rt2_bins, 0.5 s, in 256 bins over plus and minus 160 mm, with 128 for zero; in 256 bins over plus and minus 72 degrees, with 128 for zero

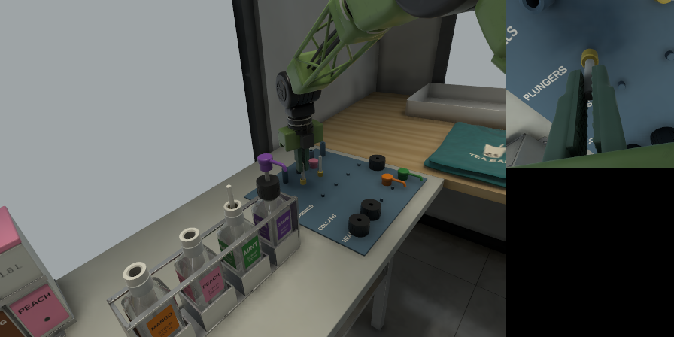R 1036 -142 62, 0 0 -100, -11 -99 0, 7. Base. Camera 423 266 500, 80 -34 -49, -45 -89 -13

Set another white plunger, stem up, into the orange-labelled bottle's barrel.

0 94 188 197 128 128 139 243 128 128 128
